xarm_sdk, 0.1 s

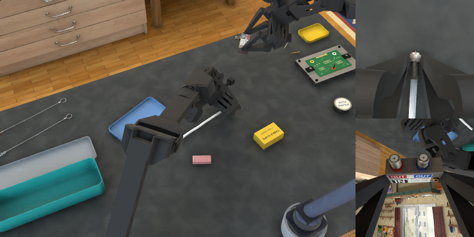R 386 -74 278, 48 57 -67, -77 64 0, 54. L 405 -46 17, 4 -40 -91, -99 -14 2, 10. Camera -284 455 1007, 57 -28 -77, -48 -88 -4
right.set_servo_cartesian([386.3, -74.1, 277.9, -179.6, 48.0, -129.3])
right.set_gripper_position(696)
left.set_servo_cartesian([405.1, -45.7, 17.0, 179.0, -23.9, -81.7])
left.set_gripper_position(135)

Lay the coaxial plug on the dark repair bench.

right.set_servo_cartesian([386.5, -74.2, 277.8, -179.5, 48.0, -129.2])
right.set_gripper_position(567)
left.set_servo_cartesian([404.9, -45.8, 15.2, 179.0, -23.8, -81.8])
left.set_gripper_position(6)
